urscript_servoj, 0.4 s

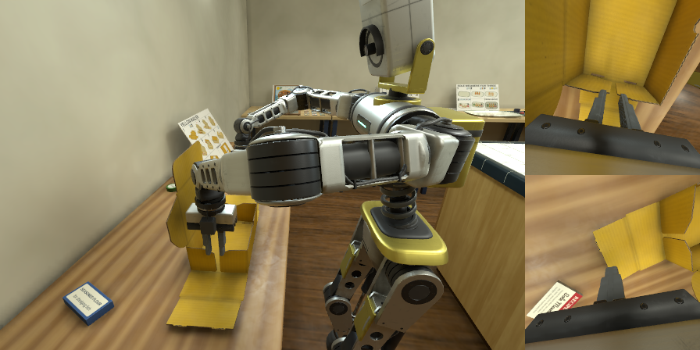R joints 94 54 -110 94 -80 64 -137, 471 -250 92, 4 21 -98, 12 97 22, 0. L joints 97 34 -115 92 -85 68 -34, 473 159 85, 1 -1 -100, -100 0 -1, 23. Torso joints 467. Base. Camera 302 670 517, 9 -91 -40, -100 -9 -1
servoj([1.6419, 0.9470, -1.9218, 1.6402, -1.3877, 1.1154, -2.3983]) # right
rq_move(255) # right
servoj([1.6932, 0.5900, -2.0069, 1.6082, -1.4771, 1.1936, -0.5905]) # left
rq_move(201) # left
set_torso([0.467])
set_base([0.000, 0.000, 0.0000])

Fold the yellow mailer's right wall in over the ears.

servoj([1.4726, 0.9474, -1.9287, 1.4389, -1.2490, 1.0047, -2.6248]) # right
servoj([1.6689, 0.5768, -2.0177, 1.5845, -1.4838, 1.1800, -0.5988]) # left
rq_move(198) # left
set_torso([0.469])
set_base([0.000, 0.000, 0.0004])
